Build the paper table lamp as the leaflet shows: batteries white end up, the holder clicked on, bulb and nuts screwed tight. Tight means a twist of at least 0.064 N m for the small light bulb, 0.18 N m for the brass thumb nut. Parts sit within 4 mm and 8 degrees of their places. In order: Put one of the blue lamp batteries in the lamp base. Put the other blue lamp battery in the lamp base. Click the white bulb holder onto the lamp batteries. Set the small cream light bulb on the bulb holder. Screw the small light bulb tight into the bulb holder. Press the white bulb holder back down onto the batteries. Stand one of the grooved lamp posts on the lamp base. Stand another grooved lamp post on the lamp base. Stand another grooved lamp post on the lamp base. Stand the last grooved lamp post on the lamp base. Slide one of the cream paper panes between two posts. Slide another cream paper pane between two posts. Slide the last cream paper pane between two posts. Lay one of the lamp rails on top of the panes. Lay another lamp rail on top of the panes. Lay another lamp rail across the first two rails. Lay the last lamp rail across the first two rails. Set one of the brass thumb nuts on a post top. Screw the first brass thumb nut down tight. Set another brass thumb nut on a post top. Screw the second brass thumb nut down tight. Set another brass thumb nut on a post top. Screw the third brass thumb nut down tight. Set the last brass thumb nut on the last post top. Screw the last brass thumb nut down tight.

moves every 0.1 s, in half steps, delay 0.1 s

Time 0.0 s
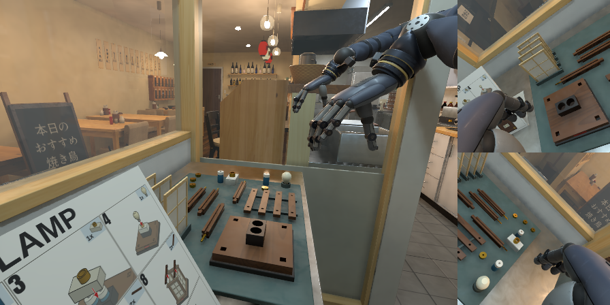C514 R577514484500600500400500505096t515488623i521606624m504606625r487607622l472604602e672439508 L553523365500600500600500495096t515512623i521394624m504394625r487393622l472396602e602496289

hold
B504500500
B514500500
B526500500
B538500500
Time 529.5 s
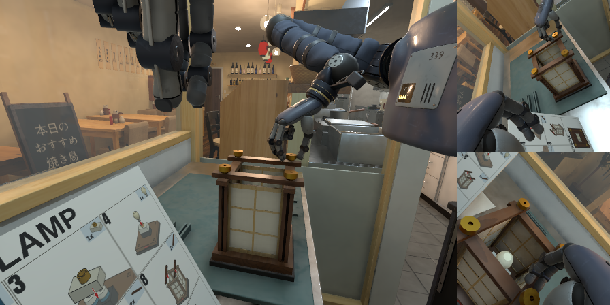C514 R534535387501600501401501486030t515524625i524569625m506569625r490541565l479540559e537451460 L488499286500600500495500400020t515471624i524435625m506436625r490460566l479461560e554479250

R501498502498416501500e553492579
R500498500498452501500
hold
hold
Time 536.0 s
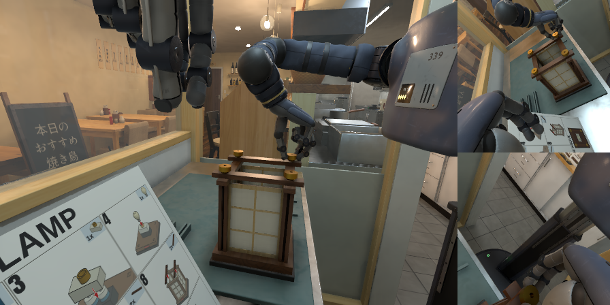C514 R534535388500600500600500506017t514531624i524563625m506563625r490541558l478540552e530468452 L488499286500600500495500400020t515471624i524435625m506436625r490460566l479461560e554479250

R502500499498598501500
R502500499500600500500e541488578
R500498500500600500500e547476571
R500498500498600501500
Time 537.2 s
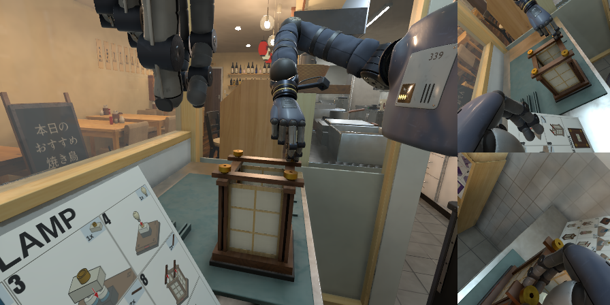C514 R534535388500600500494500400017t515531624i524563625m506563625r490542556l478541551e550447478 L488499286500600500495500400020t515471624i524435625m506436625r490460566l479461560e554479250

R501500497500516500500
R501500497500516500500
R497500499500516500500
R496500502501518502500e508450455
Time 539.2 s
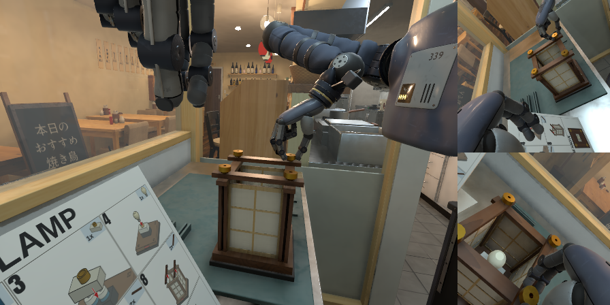C514 R534535388500600500401500512017t516531624i524563625m506563625r490543556l478542551e533456454 L488499286500600500495500400020t515471624i524435625m506436625r490460566l479461560e554479250

Rt501508498i499496499m500497499
R500500500t500501500i500499500m500499500
Rt500499500i500501500m500501500
Rt500498500i500503500m500503500
Rt500497500i500504500m500504500
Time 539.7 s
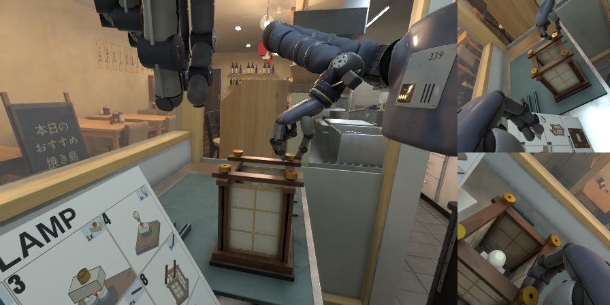C514 R534535388500600500401500512021t515528624i524564625m506564625r490543556l478542551e533456454 L488499286500600500495500400020t515471624i524435625m506436625r490460566l479461560e554479250

Rt500497500i500504500m500504500
Ri500503500r500500501l500500501
Rt500498500r500499502l501498503
Rm500501500r500498506l501497504
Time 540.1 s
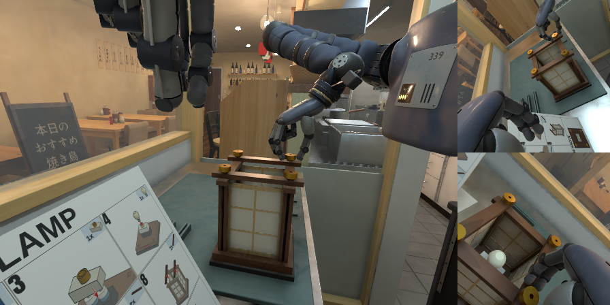C514 R534535387500600500401500512028t515526624i524568625m506568625r490543557l478542552e533456454 L488499286500600500495500400020t515471624i524435625m506436625r490460566l479461560e554479250

Rr500499504l500499504
Rl500500502
Rr500500502l500500502
hold
Rr500500502l501500502
Rr500500502
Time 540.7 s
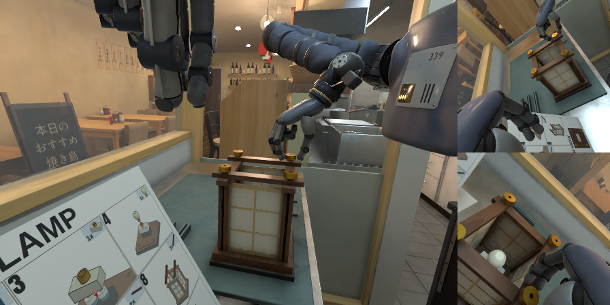C514 R534535388500600500401500512029t515525624i524569625m506569625r490541563l478540557e533456454 L488499286500600500495500400020t515471624i524435625m506436625r490460566l479461560e554479250

Rr500500502l501500502
Rr500500502
hold
Rr500499501l500499501e494532511
Re491562519
R499500503e494570520
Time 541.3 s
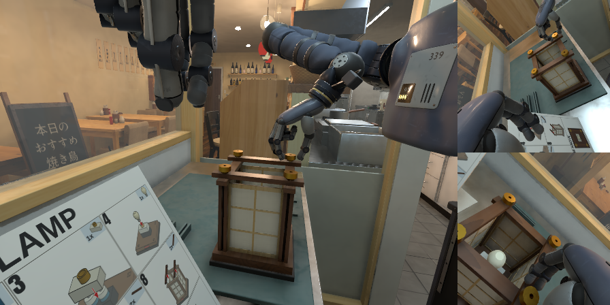C514 R534535387500600500401500512029t515525624i524569625m506569625r490541566l479539559e532459455 L488499286500600500495500400020t515471624i524435625m506436625r490460566l479461560e554479250

Re496568519
Re498562514
Re499540507
hold
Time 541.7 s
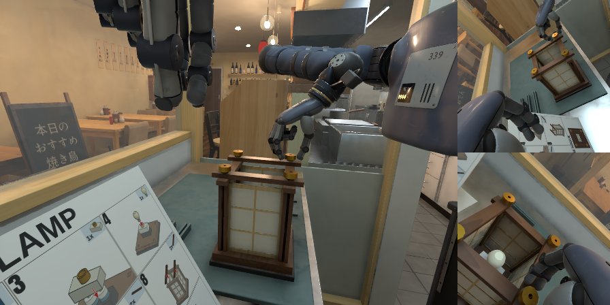C514 R534535388500600500401500512029t515525624i524569625m506569625r490540566l478539560e531474459 L488499286500600500495500400020t515471624i524435625m506436625r490460566l479461560e554479250

hold
hold
hold
hold
R500500500500498500500e501488502
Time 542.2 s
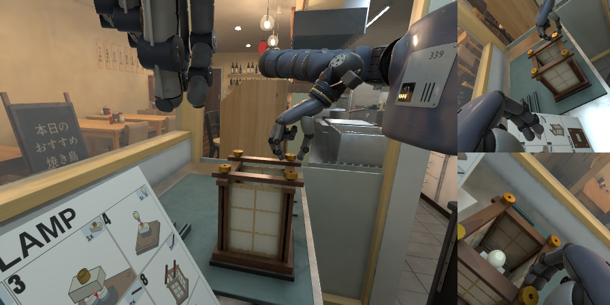C514 R534535388500600500401500512029t515525624i524569625m506569625r490540566l478539560e531475459 L488499286500600500495500400020t515471624i524435625m506436625r490460566l479461560e554478250

R500500500500484500500e508478512
R500498500500466500500
R501498502500436500500
R501502502499410498500
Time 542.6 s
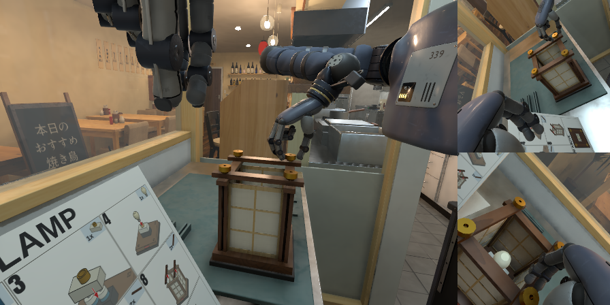C514 R534535387500600501400500492029t515525624i524569625m506569625r490540566l478539560e533472463 L488499286500600500495500400020t515471624i524435625m506436625r490460566l479461560e554478250

R502500504498402501500e570488602
R502498504498402501500
R500498500500412500500
R499498498497424499500
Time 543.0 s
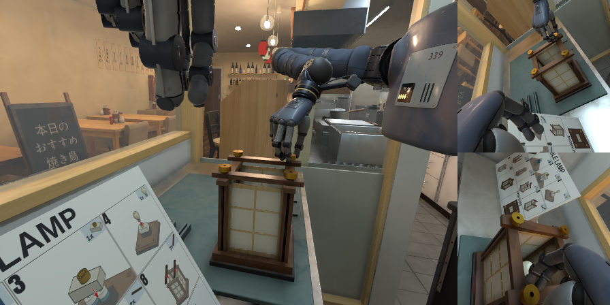C514 R534535388500600502431501428029t515525624i524569625m506569625r490540566l478539560e546470483 L488498287500600500495500400020t515471624i524435625m506436625r490460566l479461560e554479250

R499498498497428499500
R498498501497432499500
R498500501497436499500
R498500501500436500500e491494489
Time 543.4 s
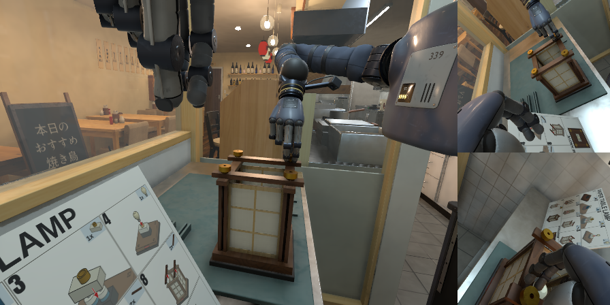C514 R534535388500600501477501403029t515525624i524569625m506569625r490540566l478539560e551465487 L488499286500600500495500400020t515471624i524435625m506436625r490460566l479461560e554478250

R500500500500432500500
R499498498500426500500
R502500499499420498500
R500500500499410498500e457532453
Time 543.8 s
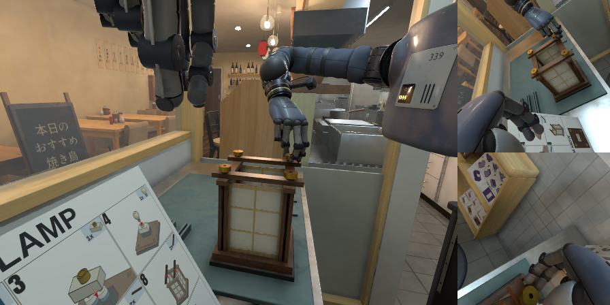C514 R534535388499600501530501405029t515525624i524569625m506569625r490540566l478539560e547469484 L488499286500600500495500400020t515471624i524435625m506436625r490460566l479461560e554479250

R500500500498400501500
R502500499500394500500e448514422
R502500499500394500500 Le504498498
R499500498501394502500
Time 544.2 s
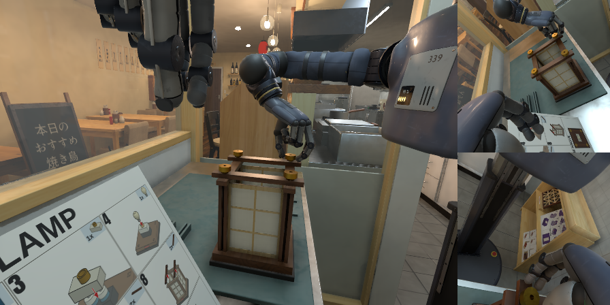C514 R534535388500600499588500452029t515525624i524569625m506569625r490540566l478539560e537475472 L488499286500600500495500400020t515471624i524435625m506436625r490460566l479461560e554479250

R500502500501394502500
R501502502503396501500e470502417
R498500501503396501500
R498500501502394504500e483476429
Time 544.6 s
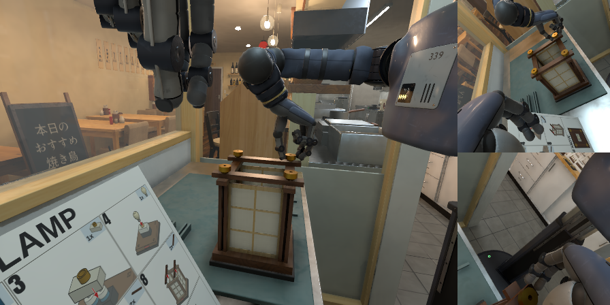C514 R534535388501600499595499530029t515525624i524569625m506569625r490540566l478539560e529476454 L488499286500600500495500400020t515471624i524435625m506436625r490460566l479461560e554479250

R500500500502396504500e490454434
R502500499501410502500e497448449
R500500500501430502500e501456458
R499500503501460502500
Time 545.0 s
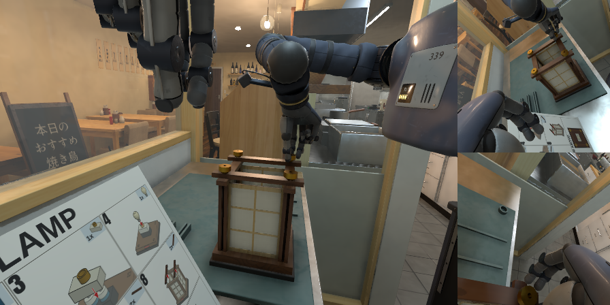C514 R534535388500600499552500586029t515525624i524569625m506569625r490540566l478539560e527468440 L488499286500600500495500400020t515471624i524435625m506436625r490460566l479461560e554479250

hold
R501500502500498500500
R500500500
Rt500504500i500496500m500497500
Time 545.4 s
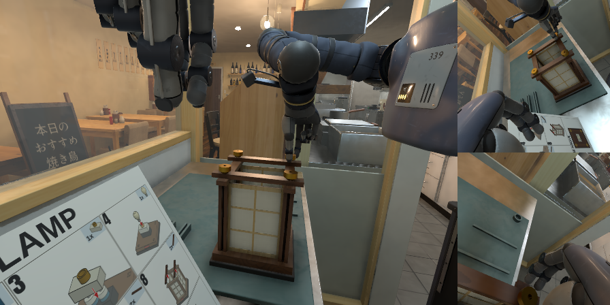C514 R534535388500600500541500591029t515525624i524569625m506569625r490540566l478539560e527465437 L488499286500600500495500400020t515471624i524435625m506436625r490460566l479461560e554479250

Rt500505500i500495500m500495500
Rt500505500i500495500
Rt500500499i500494500m501495500
Rt500499500i500494500m501495500
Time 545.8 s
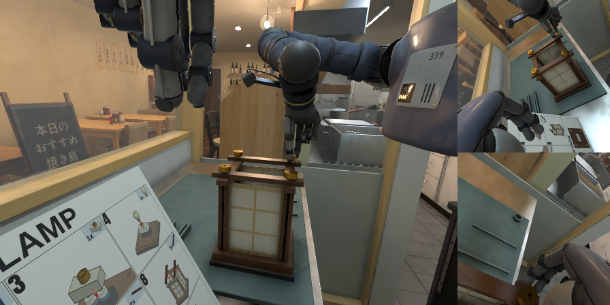C514 R534535388500600500541500591021t515528625i524564626m506564625r490540566l478539560e527465437 L488499286500600500495500400020t515471624i524435625m506436625r490460566l479461560e554479250

Ri499499500m500495500
Rt500502500i499497499m500499500
Rt501509498i499496499m500499499r500500499l501501499
Rt501512497i499494498m500497498r500500497l501500497
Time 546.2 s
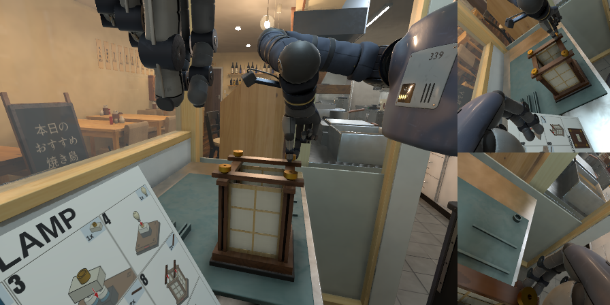C514 R534535388500600500541500591020t515526625i524562626m506561626r490540566l478539560e527465437 L488499286500600500495500400020t515471624i524435625m506436625r490460566l479461560e554479250

Rl501500497
R500500500500502500500i499492498m499495498r500500497l501500497
R500500500500514500500r500500497l501500497
R500500500500530500500e501498508
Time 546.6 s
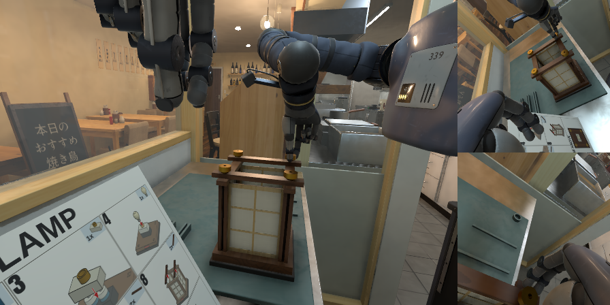C514 R534535388500600500543500590018t514528624i524562626m506561625r490540562l479539556e527465437 L488499286500600500495500400020t515471624i524435625m506436625r490460566l479461560e554479250

R500500500500550500500t502510498r500500497l500500498
R500500500500566500500
R500500500499580498500t503511498r500501497l500501498e505508541
R500500500500592500500
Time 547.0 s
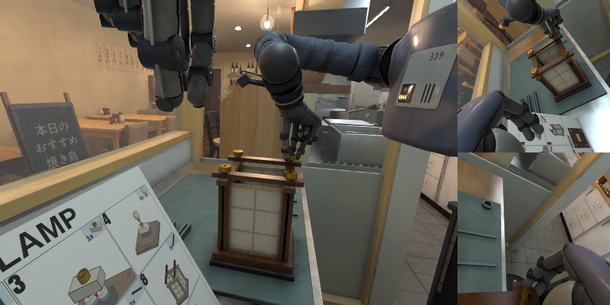C514 R534535388500600500576500564018t514528624i524561626m506561625r490540559l479539554e527466441 L488499286500600500495500400020t515471624i524435625m506436625r490460566l479461560e554479250

R500500500500598500500t503512497m500495498r500501498l500501498e515504568
R501500502498600501500t503513496i498492497r500501499
R501500502498600501500t503515496i498491497m500494498r500501499l500501499e528500582
R501500502497600499500r500501499
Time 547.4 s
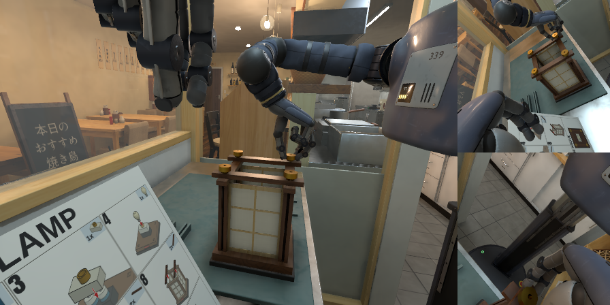C514 R534535387500600500600500495017t514528624i524561626m506560625r490541557l478540552e530467455 L488499286500600500495500400020t515471624i524435625m506436625r490460566l479461560e554478250

R501500502500598500500r500501499l500501499e539488577
R501500502500598500500r499501499
R500500500498600501500e549476570
R500500500498600501500
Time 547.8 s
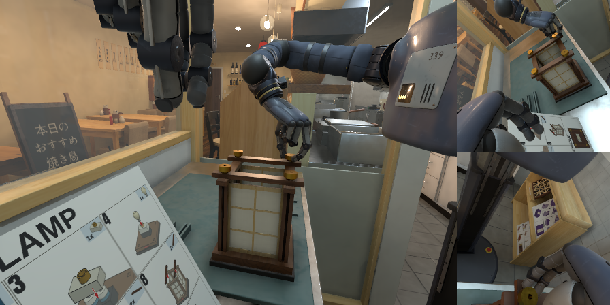C514 R534535387500600501568500427017t514528624i524561626m506560625r490542556l478542551e539465472 L488499286500600500495500400020t515471624i524435625m506436625r490460566l479461560e554479250

R501500502499592503500e546446539
R503500501499586503500
R502500499498568501500e528416490
R502500499500542500500
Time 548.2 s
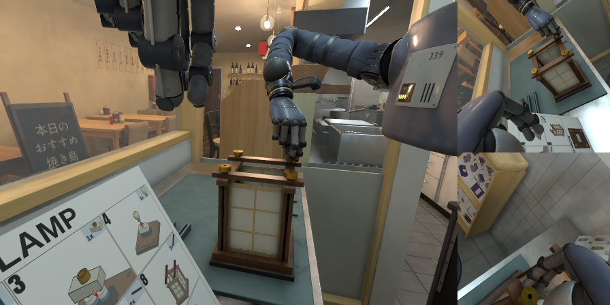C514 R534535388500600500507500400017t514529624i524561626m506560625r490542556l478542551e548454480 L488499286500600500495500400020t515471624i524435625m506436625r490460566l479461560e554478250

R502500499500526500500t503513497i498492498m500495498r500501500
R502500499500520500500t503510497i499493498m500496498
R501500502500520500500t503511497
R498500501501520502500e509432441
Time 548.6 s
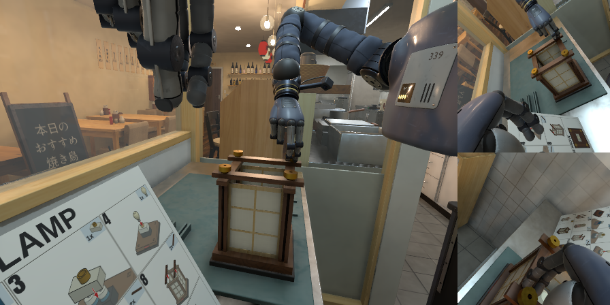C514 R534535387500600500486500401018t514528624i524561626m506560625r490543556l478542551e551440474 L488499286500600500495500400020t515471624i524435625m506436625r490460566l479461560e554478250

R502500499502520499500e509444446
R508502499501518497500e501504506
R503500501500520500500e495558557
R500500504498524501500t505515497i498493498
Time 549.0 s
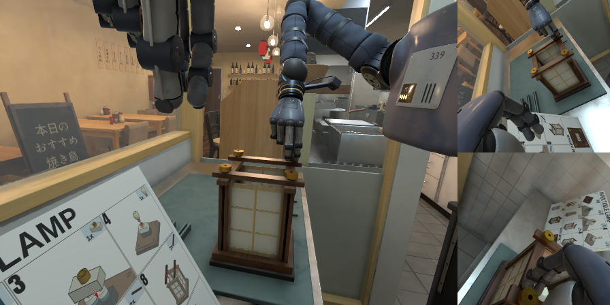C514 R534535387500600501472501404018t513527624i524560626m506560625r490543556l478542551e552432467 L488499286500600500495500400020t515471624i524435625m506436625r490460566l479461560e554479250

R502502504500540500500t505516496i498492497m500495498e489602568
R501502502502564499500
R498500501500580500500
R498500501501590502500i498490497
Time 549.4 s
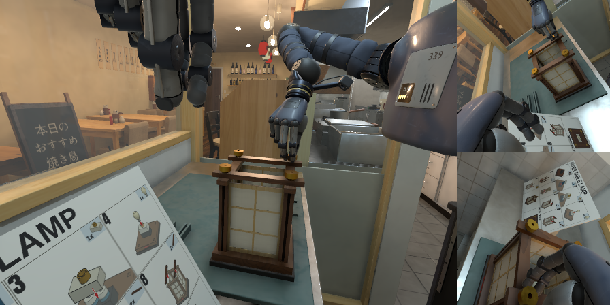C514 R534535388501600500438501421017t515529624i524561626m506561625r490543556l478542551e550451480 L488499287500600500495500400020t515471624i524435625m506436625r490460566l479461560e554478250

R497502499502598499500
R499500498500602500500e434514407
R502500499501596502500
R502500499503578501500e458494405
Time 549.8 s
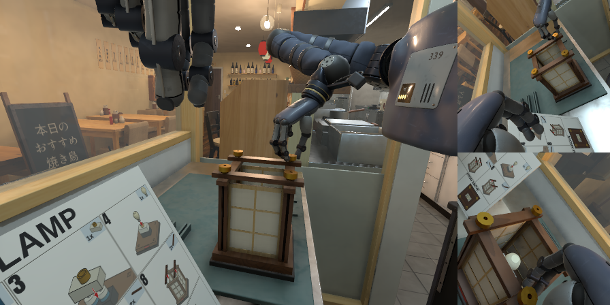C514 R534535388500600499402500482017t515529624i524561626m506560625r490543556l478542551e538458468 L488499287500600500495500400020t515471624i524435625m506436625r490460566l479461560e554479250

R500500500503556501500
R500500500503528501500
R500500500502508499500e498494486
hold
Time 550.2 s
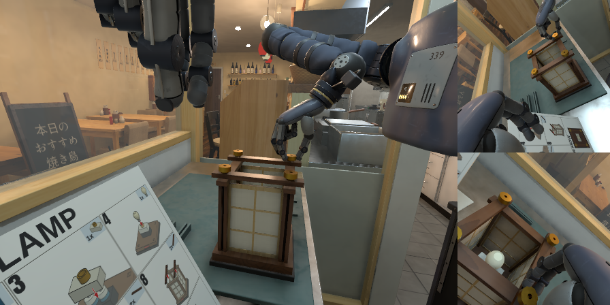C514 R534535388499600500401499516017t515529624i524561626m506560625r490543556l478542551e532458454 L488499286500600500495500400020t515471624i524435625m506436625r490460566l479461560e554478250

Rt503514496i498491497
Rt502508498i499494498m500497499
Rt500502500i500499500m500499500
Rt500499500i500501500m500501500
Rt500498500i500503500m500503500
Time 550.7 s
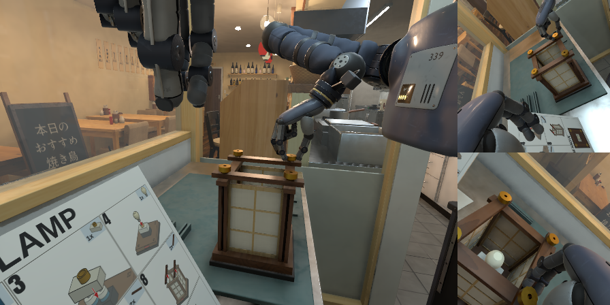C514 R534535388500600500401500516019t514527625i524562626m506561625r490543556l478542551e532457453 L488499286500600500495500400020t515471624i524435625m506436625r490460566l479461560e554479250

Rt500497500i500504500m500504500
Rt501495500i500507500m500507500r500500501l500500501
Rt501497500r500497503l500499504
R501500502t501500500r500498506l501497504
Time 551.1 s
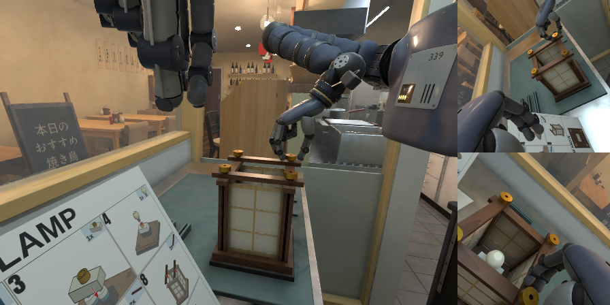C514 R534535387500600500401500516029t515523625i524568626m506567625r490543557l478542551e532457453 L488499286500600500495500400020t515471624i524435625m506436625r490460566l479461560e554479250

Rr500500504l501499504
Rr500500503
R500500500500496500500i499499499r500500502l500500502
R500500500500482500500r500500502
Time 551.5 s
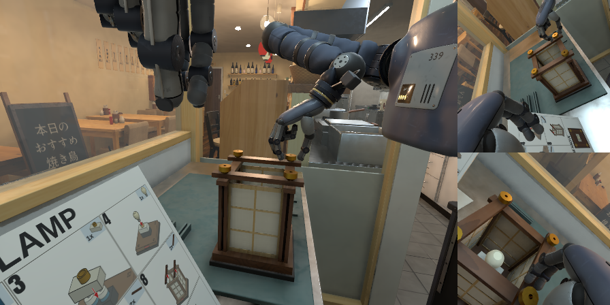C514 R534535388500600500401500516030t515524624i524570626m506569625r490541562l478540556e532457453 L488499286500600500495500400020t515471624i524435625m506436625r490460566l479461560e554479250

R500500500500460500500r500500502l500500502
R500500500499428498500r500500502e536492580
R501500502499404498500r500500502l501500502
R502498504498396501500e566492604
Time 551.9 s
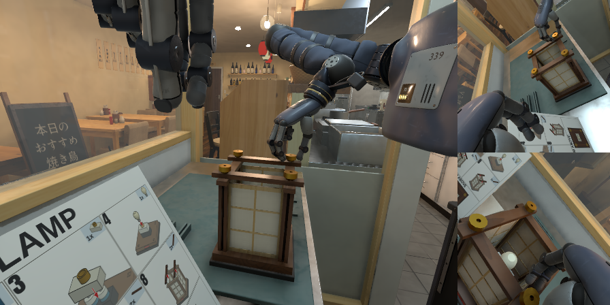C514 R534535387501600501403501475030t515524624i523569625m506569625r490541564l478540558e536456463 L488499286500600500495500400020t515471624i524435625m506436625r490460566l479461560e554479250

R501498502498398501500r500499501
R502498499498414501500r500499501
R501498497498436501500
R498496496498464501500e515472504
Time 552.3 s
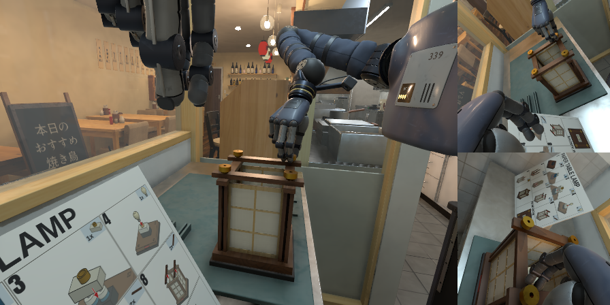C514 R534535388500600501442501418030t515524624i523569625m506569625r490540566l479540559e548453480 L488499287500600500495500400020t515471624i524435625m506436625r490460566l479461560e554478250

R497498499
hold
hold
Rt500505500i500496500m500495500
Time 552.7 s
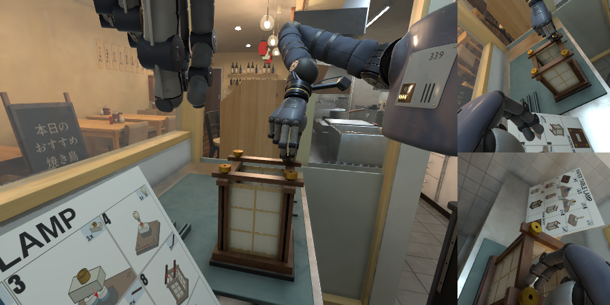C514 R534535387499600500451500413030t515524624i523569625m506569625r490540566l479540559e550450480 L488499286500600500495500400020t515471624i524435625m506436625r490460566l479461560e554479250

hold
Rt500505500i500496500m500495500
Rt499500500i500496500m500495500
Ri500496500m500495500
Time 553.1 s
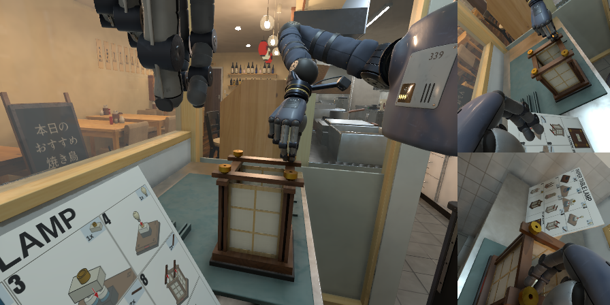C514 R534535387499600500450500413022t515528625i523564625m506564625r490540566l479540559e550450480 L488499286500600500495500400020t515471624i524435625m506436625r490460566l479461560e554478250

Ri500496501m500500499
Rt500505499i500500499m500498499
R501500502t501511498i500498499m500496499r500500498l500500499
Rt501513497i500497498m500494498r500500497l500500497
Rt501511497r500500497
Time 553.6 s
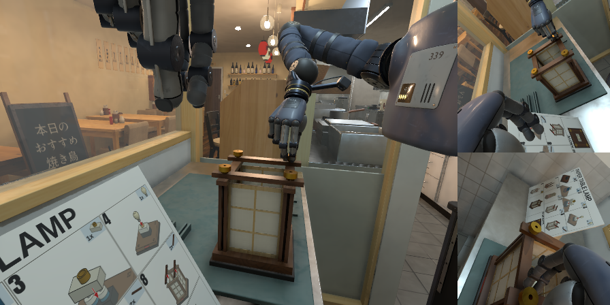C514 R534535387499600500450500413020t515528625i524563625m507563626r490540566l479540559e550450480 L488499286500600500495500400020t515471624i524435625m506436625r490460566l479461560e554479250

R500500500500504500500i499495498m499493497r500500497l501501498
R500500500499516498500i499495499r500500497l501501498
R500500500500534500500r500500497l501501498
R500500500500552500500
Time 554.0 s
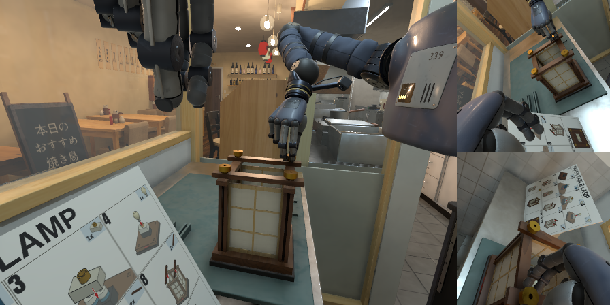C514 R534535388500600500446500416018t515529624i524562625m506562625r490540562l479540556e550451481 L488499286500600500495500400020t515471624i524435625m506436625r490460566l479461560e554479250

R500500500500568500500m500494498r500501497l500500498e465520465
R499500498502584499500t501512497l500500498
R499500498502592499500t501511497r500501497l500500498e440506410
R499500498500596500500t502512497i499495499m500493498l500501498
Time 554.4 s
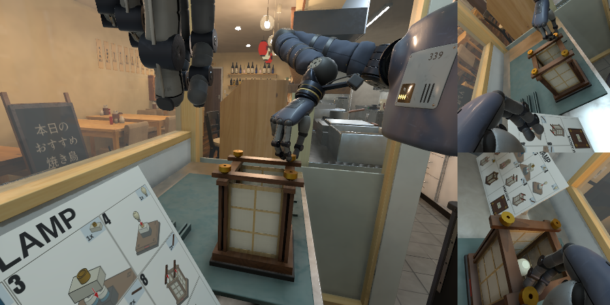C514 R534535388500600500412500453018t515529624i524562625m506562625r490541558l479541553e542456474 L488498287500600500495500400020t515471624i524435625m506436625r490460566l479461560e554479250

R500500500501596502500t503514496i499494498r500501498e449508391
R500500500503596501500t503515496m500492497
R502500499502592499500r499502499e468518409
R502500499502578499500i498494498
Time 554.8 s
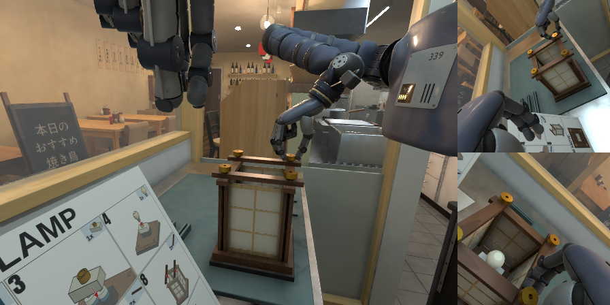C514 R534535388500600500403500524017t515529624i524561625m506562626r490542556l478542551e531459452 L488499286500600500495500400020t515471624i524435625m506436625r490460566l479461560e554479250

R502500499502558499500
R501500502502530499500
hold
hold
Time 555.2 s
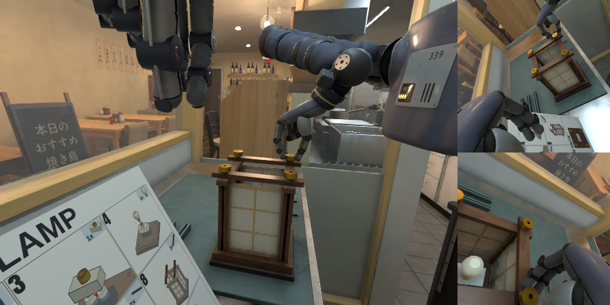C514 R534535388500600500422500563017t515529624i524562625m506562626r490543556l478542551e528462442 L488499286500600500495500400020t515471624i524435625m506436625r490460566l479461560e554478250

Rt501510498i499496499m500495498
Rt501505499i500498499m500498499
Rt499500500i500500499m500501500
Rt500499500i500501500m500501500
Rt500497500i500503500m500502500
Rt500496500i500504501m500504500
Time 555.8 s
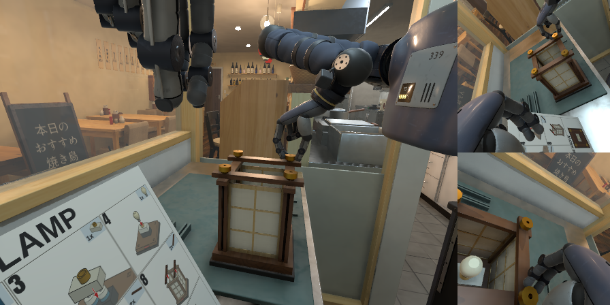C514 R534535388500600501422500563021t515528625i524564625m506563626r490543556l478542551e528462442 L488499286500600500495500400020t515471624i524435625m506436625r490460566l479461560e554478250

Rt500496500i500505500m500507500r500498502l500499502
Rt500498500m500505500r500499504l501498503
Rr501497505l501498505
Rr500499506l500499503
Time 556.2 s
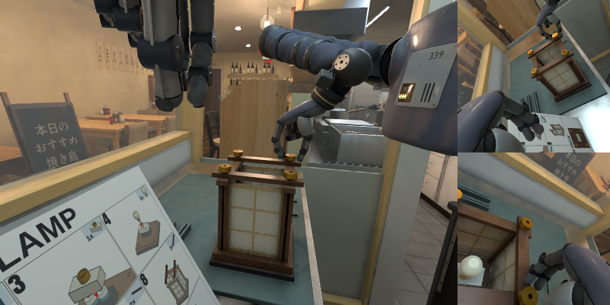C514 R534535388500600501422500563030t515524625i524569625m506570626r490541559l478540553e528462442 L488499286500600500495500400020t515471624i524435625m506436625r490460566l479461560e554478250

hold
R500500500500492500500r500501503l500500502
R500500500500476500500r500500502
R500498500500452500500r500500502e510482533
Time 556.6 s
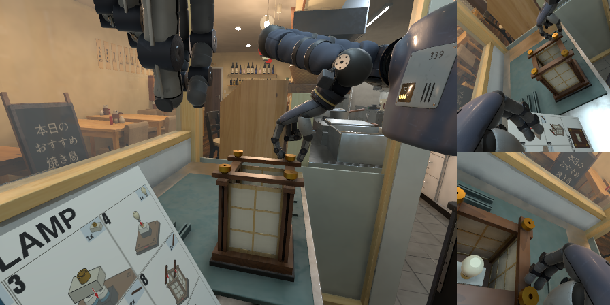C514 R534535388500600501419500559031t515524625i524569625m506570626r490541564l478539557e528462443 L488499286500600500495500400020t515471624i524435625m506436625r490460566l479461560e554478250

R502498499498428501500l501500502
R503500501498416501500r500500501e526480574
R501500502500412500500
R500500500499412498500
